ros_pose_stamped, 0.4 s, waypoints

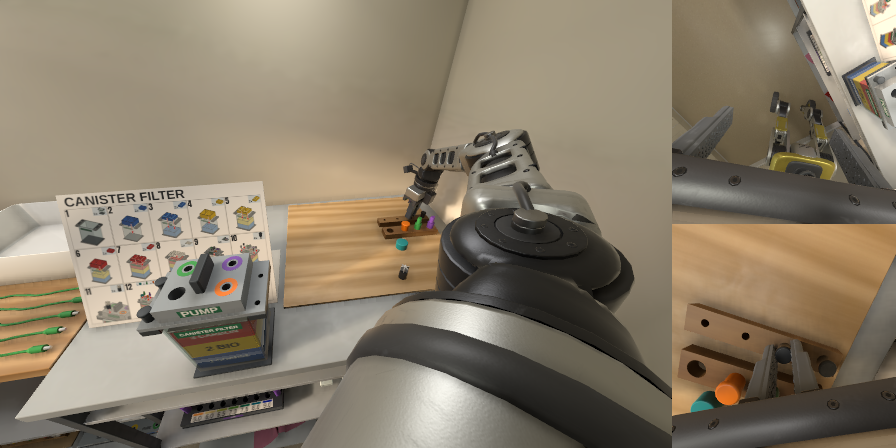R 257 -752 46, 15 -4 -99, -25 -97 0, 17. L 362 179 417, 0 0 -100, 0 -100 0, 110. Base. Head -54 38. Camera 91 -70 505, 46 -64 -61, -81 -59 0
right_pose: {position: {x: 0.2566, y: -0.7518, z: 0.0460}, orientation: {x: 0.989, y: -0.127, z: 0.076, w: 0.011}}
right_gripper: {position: 0.0166}
left_pose: {position: {x: 0.3620, y: 0.1785, z: 0.4174}, orientation: {x: 1.000, y: 0.000, z: 0.000, w: 0.001}}
left_gripper: {position: 0.1100}
base: {forward: 0.0000, left: 0.0000, turn_left: 0.000}
head: {pan: -0.943, tilt: 0.662}

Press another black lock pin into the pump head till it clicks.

right_pose: {position: {x: 0.2584, y: -0.7460, z: 0.0850}, orientation: {x: 0.989, y: -0.123, z: 0.077, w: 0.012}}
right_gripper: {position: 0.0084}
left_pose: {position: {x: 0.3622, y: 0.1777, z: 0.4176}, orientation: {x: 1.000, y: 0.000, z: 0.000, w: 0.001}}
head: {pan: -0.942, tilt: 0.662}
